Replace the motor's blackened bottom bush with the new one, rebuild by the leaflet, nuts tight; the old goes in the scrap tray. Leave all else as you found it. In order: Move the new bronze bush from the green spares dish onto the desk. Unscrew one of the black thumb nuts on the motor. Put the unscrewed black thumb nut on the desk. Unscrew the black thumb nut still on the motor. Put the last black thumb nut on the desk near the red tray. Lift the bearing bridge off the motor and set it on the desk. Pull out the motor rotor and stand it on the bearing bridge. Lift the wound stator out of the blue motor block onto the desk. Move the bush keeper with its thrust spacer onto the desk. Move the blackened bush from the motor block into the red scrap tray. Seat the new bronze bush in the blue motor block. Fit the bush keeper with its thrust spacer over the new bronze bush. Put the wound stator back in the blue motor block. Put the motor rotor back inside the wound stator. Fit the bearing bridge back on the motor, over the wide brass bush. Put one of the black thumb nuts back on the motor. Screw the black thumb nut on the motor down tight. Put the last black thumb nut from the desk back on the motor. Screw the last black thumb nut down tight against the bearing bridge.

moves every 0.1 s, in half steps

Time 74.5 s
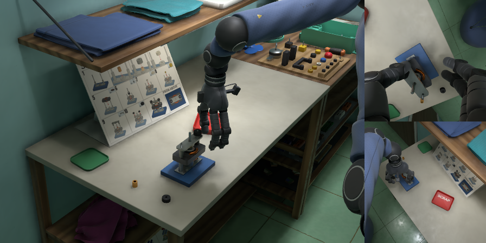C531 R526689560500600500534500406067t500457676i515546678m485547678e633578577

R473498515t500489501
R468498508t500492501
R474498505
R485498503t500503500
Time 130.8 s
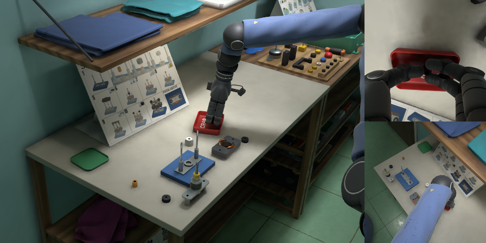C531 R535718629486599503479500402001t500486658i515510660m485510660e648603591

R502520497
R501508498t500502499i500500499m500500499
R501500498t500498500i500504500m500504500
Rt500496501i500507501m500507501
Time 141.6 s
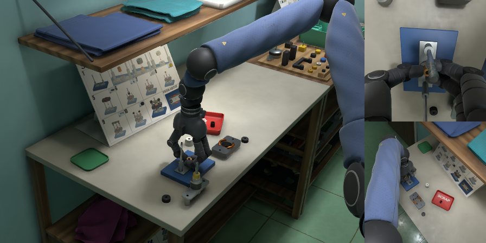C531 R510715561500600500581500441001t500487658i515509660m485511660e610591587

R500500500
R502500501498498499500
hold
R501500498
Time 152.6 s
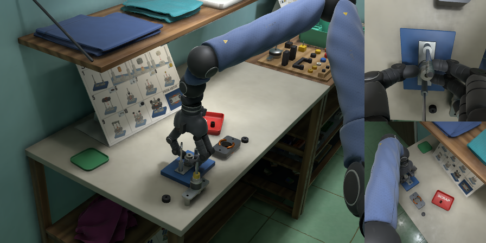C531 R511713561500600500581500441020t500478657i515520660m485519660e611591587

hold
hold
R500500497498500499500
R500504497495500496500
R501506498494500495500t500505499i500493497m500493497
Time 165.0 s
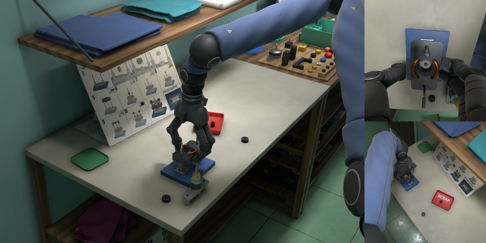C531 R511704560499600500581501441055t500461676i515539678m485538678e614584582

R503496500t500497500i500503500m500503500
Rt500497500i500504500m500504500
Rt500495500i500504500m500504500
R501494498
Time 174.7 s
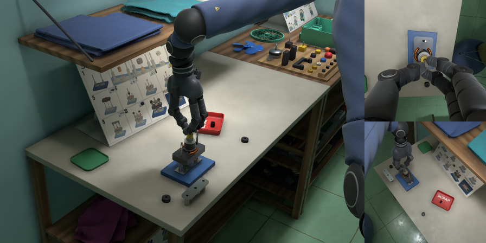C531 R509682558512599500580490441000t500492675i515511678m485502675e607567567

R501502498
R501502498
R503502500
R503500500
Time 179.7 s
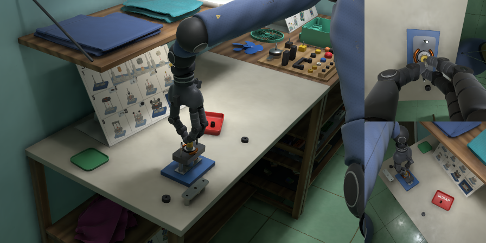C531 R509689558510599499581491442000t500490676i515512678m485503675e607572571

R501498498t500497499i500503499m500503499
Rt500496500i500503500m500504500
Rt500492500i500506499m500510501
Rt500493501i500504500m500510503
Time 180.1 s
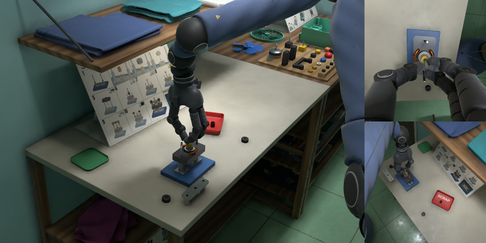C531 R509689558510599499581491442007t500484676i515517678m485510676e607572571

Ri500502500m500509503
hold
hold
Rm500502500
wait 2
Rt500496502i500503502m500504502
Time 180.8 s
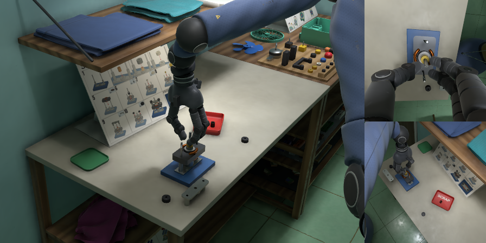C531 R509689558510599499581491442014t500481676i515518678m485517678e607572571

Rt500479507i500521506m500521506
Rt500455507i500541506m500541506
Rt500443501i500560500m500560500
Rt500451494i500548495m500548495
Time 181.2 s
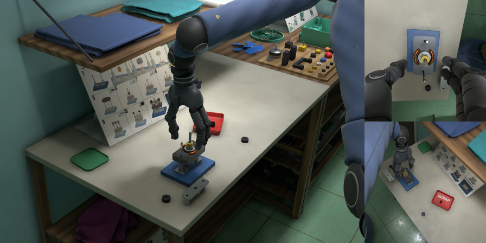C531 R509689558510599499581491442095t500440684i515557685m485557685e607572571

Rt500470493i500534493m500534493
Rt500483494
Rt500492497i500507498
hold
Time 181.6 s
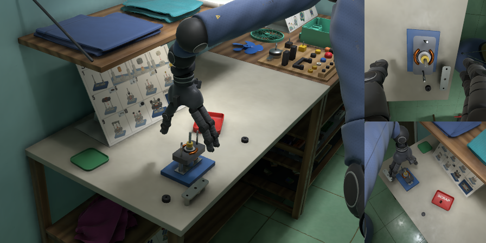C531 R509689558510599499581491442152t500408677i515590678m485590678e607572571

R503488492t500509500i500492500m500492500
R505474484t500513501i500488500m500488500
R511460463502500504500t500512500i500489499m500489499
R518456435499500507500t500509499i500490499m500490499
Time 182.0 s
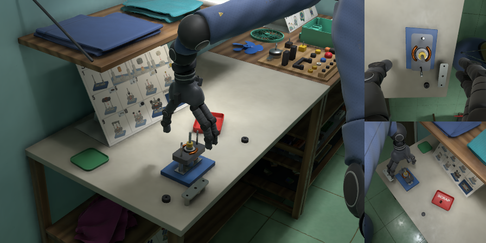C531 R510685555509600500581492441137t500419677i515578679m485579678e610570570

R520470412501500508500t500507500i500489500m500489500
R522496400501500508500t500506500i500488500m500488500
R521530405499500507500t500506500i500488500m500488500
R517564422497500508500t500507500i500489500m500488500
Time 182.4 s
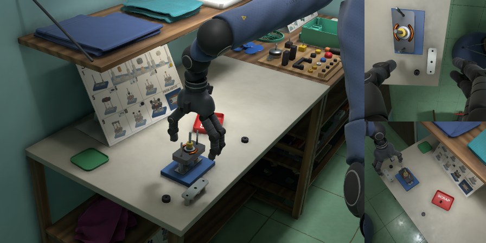C531 R514684535503600501581498441115t500428677i515565678m485565678e613570571

R513586447t500508500i500488500m500488500
R509592466498500503500t500508500i500488500m500488500
R505580481t500509500i500488500m500488499
R505558491t500509499i500488493m500488493
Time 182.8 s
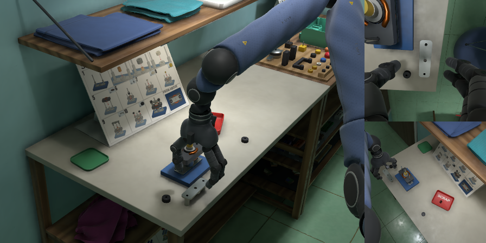C531 R516703527501600501581500441090t500438677i515550678m485550678e606578577

R504534495t500509500i500488488m500488488
Rt500509500i500487483m500487484
Rt500510499i500494491m500496493
R501496498t500512492i500497494m500497494
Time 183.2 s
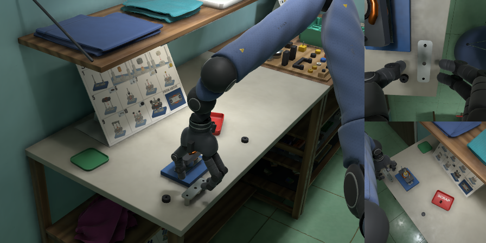C531 R516707527500600500581500441063t500449676i515534662m485535663e604581579

Rt500512487i500498498m500498497
Rt500512484
Rt500509494i500499499m500499499
Rt500505501i500494498m500494498
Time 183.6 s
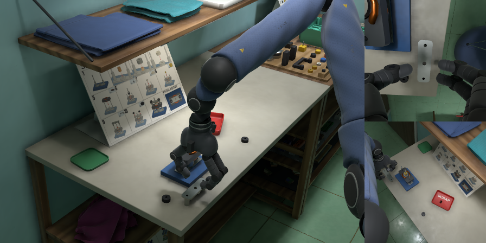C531 R516707527500600500581500441045t500465661i515533660m485533660e604581579

Rt500498501i500500499m500499500
Rt500500496
R501504498t500502496i500499500m500499500
R501514498t500500498i500500501m500501500
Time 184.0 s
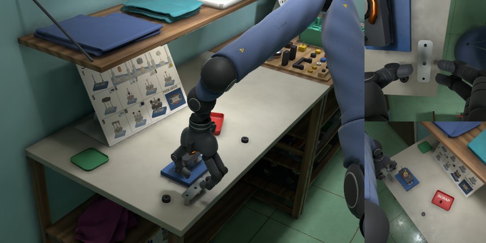C531 R516708527500600500581500441043t500466660i515532659m485531660e604581579

R500524500t500503499i500496499m500497499
R500534500t500499499i500502501m500502501
R501534498
R501528498i500503501
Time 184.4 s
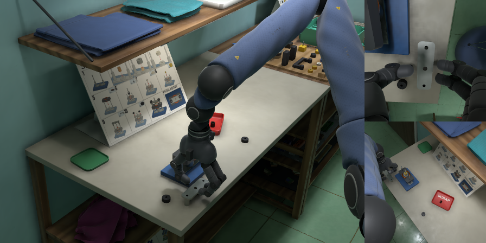C531 R515715527501600500581500441043t500466659i515531660m485531660e600584581

R502516497m500501500
R502504497500498503500
hold
R501496498
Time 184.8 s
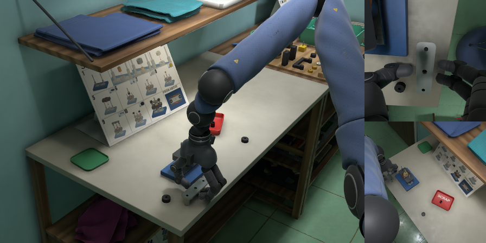C531 R516717527500600500582500442044t500466659i515532660m485532660e599586582

Rt500507500i500491500m500491500
Ri500489500m500489500
Ri500495500m500495500
Rt500503500i500495500m500496500
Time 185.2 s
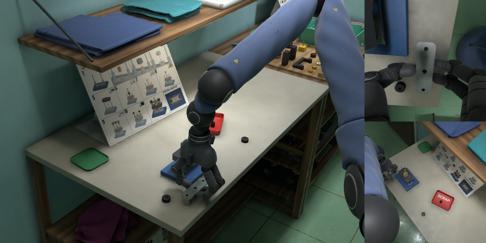C531 R515717527500600500581500442030t500472659i515524660m485524660e599586582

Rt500499499i500498499m500499499
Rt500502498i500495498m500495498
R501498498t500506497i500494497m500493497
Rt500508496i500494497
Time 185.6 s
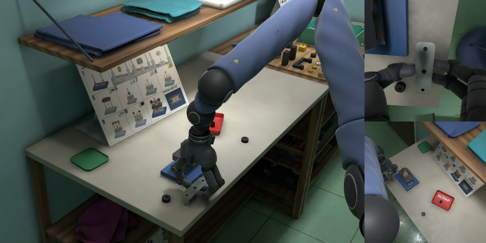C531 R515718527500600500581500442028t500472658i515522660m485522660e599586582

Rt500509497i500492498m500492498
hold
Ri500492497m500492497
Rt500509497
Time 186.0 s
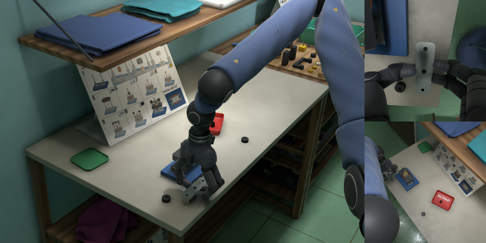C531 R515718527500600500581500442027t500473658i515522660m485522660e599586582

hold
R501488498
R501472498
R502450501
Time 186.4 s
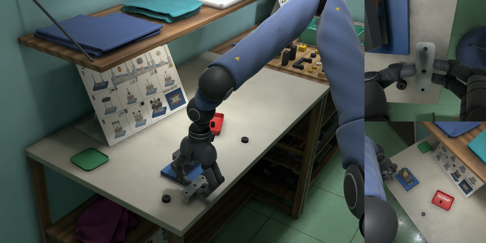C531 R515714527500600500581500442027t500473658i515522660m485522660e601585581

R502426507
R501412518e548468481
R497408533
R493410548
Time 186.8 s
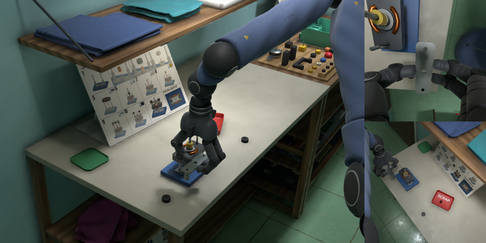C531 R515696533499600500581501442027t500473658i515522660m485522660e611578578

R492416559501502498500
R491426569
R491438579
R490458584501500498500
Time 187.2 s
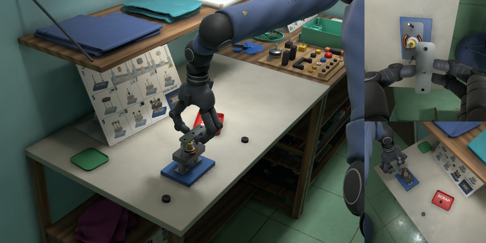C531 R513681549500600499581500441027t500473658i515522660m485522660e619574574

R490478578
R492500559
R497518533
R501520511
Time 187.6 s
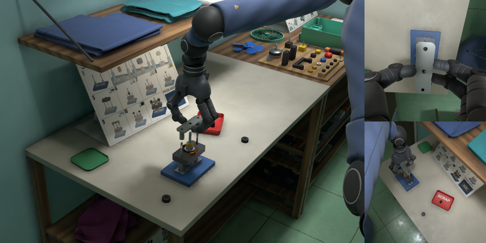C531 R511683560500600499581499441027t500473658i515522660m485522660e620574575

R503510502
hold
hold
hold
R501498498
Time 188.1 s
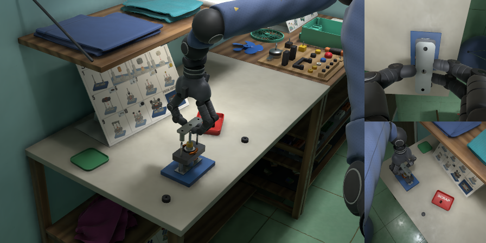C531 R512684560500600500581500441027t500473658i515522660m485522660e619575575

R501502496500500503500
R502504497
R504502498
R503500500
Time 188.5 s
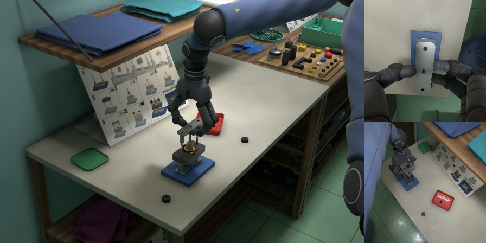C531 R512685560499600500581501441027t500473658i515522660m485522660e620576576

R502500497
R501498496
R500498497
hold
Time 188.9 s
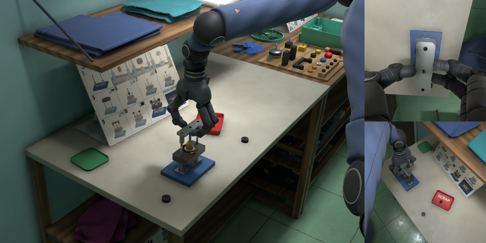C531 R511686560499600500581501441027t500473658i515522660m485522660e620576576

R501498498
R501500498
R501502498
R501504498
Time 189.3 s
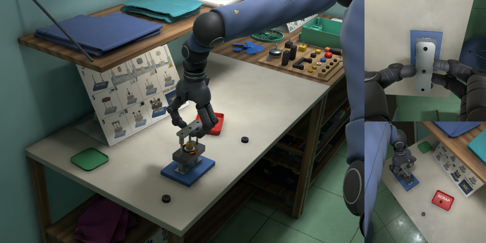C531 R511686560499600500581501441027t500473658i515522660m485522660e619577577

R503504500
R504506498
R502506497
R501506498
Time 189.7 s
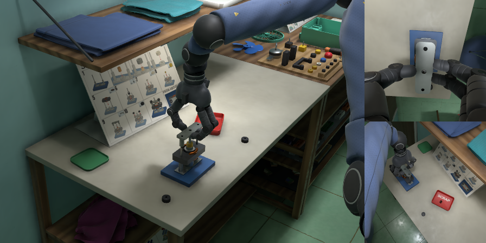C531 R511689560499600500581501441027t500473658i515522660m485522660e619578578

R501504498
R502502497
hold
hold
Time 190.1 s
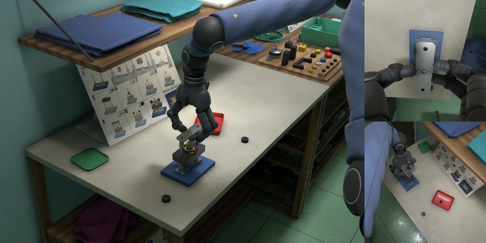C531 R511690560499600500581501441027t500473658i515522660m485522660e619579578

hold
R501502498
R501514498
R501524498
R501528498
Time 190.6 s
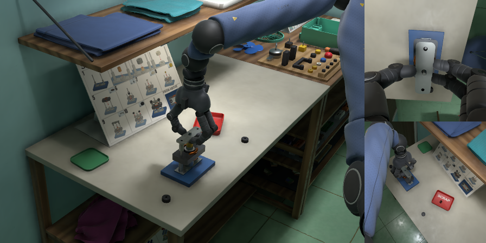C531 R511693560499600500581501441027t500473658i515522660m485522660e618580579

R501524498
R504518498
R504510498t500504498i500496498m500496498
Rt500500501i500500501m500500501
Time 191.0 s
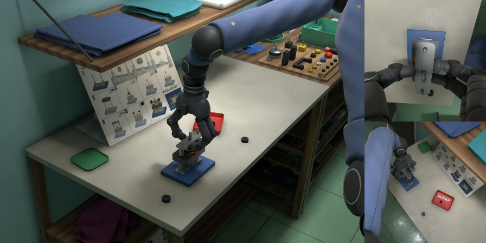C531 R512697560499600500581501441027t500472658i515521659m485521659e617582581

R501502498t500499500i500502501m500502501
R501498498t500498500i500503501m500503501
R501494498t500497500i500504500m500504500
Rt500497500i500504500m500504500
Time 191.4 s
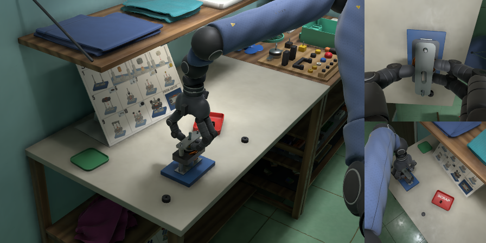C531 R511698560499600500581501441032t500470658i515524660m485524660e617582581

Ri500504500m500504500
Rt500501500
hold
hold
Rt500501500
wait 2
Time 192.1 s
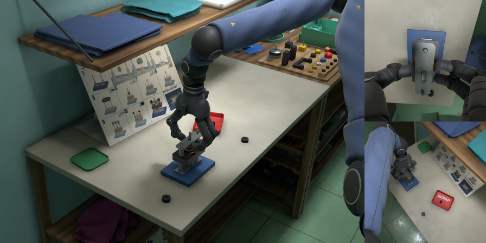C531 R511697560499600500581501441036t500470658i515528660m485528661e617582581

R501494498
R501492498501502498500t500504500i500495499m500495499
Rt500505500
R501496498i500495500m500495500
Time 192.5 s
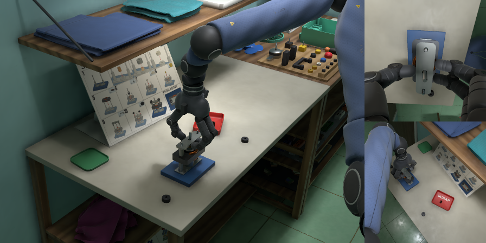C531 R511697560500600500581500441030t500472659i515525660m485525660e616581581

Rt500499500i500501500m500500499
Rt500502498i500498499m500498499
Rt500506496i500495497m500495497
Rt500508496i500494497m500494497
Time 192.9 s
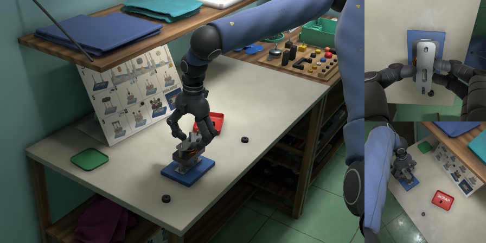C531 R511697560500600500581500441028t500474657i515524659m485524659e616582581

Rt500508498i500493498m500493498
Rt500506499i500494499
Rt500506498
Rm500495499
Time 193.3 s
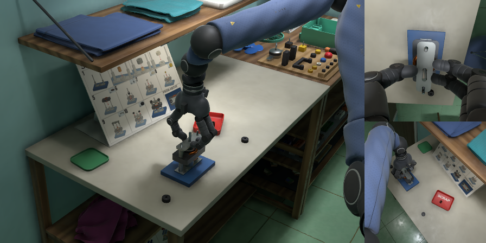C531 R511696560500600500581500441025t500475658i515522659m485522659e616581580

Rt500504498i500497499m500497499
R503500500t500501500i500499500m500499500
R503500500500498500500
hold
R502500497
hold
R500502497
hold
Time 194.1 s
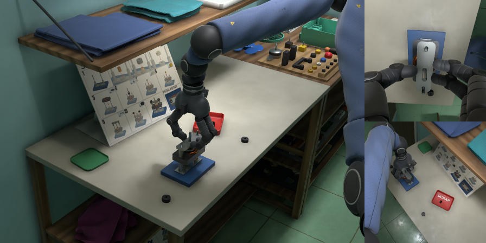C531 R511696560500600500581500441026t500474658i515523660m485522659e616581580

R500502500
R503506500
R503508500m500499500
R503504500t500501500i500499500
R504502498t500499500i500501500m500501500
R504500498t500498500i500502500m500502500
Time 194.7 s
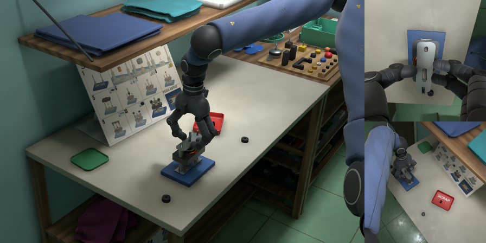C531 R511697560500600500581500441027t500474657i515524660m485523659e616582581

Rt500496500i500504500m500504500
Rm500504500
R502498497502500501500t500497500
Ri500502500
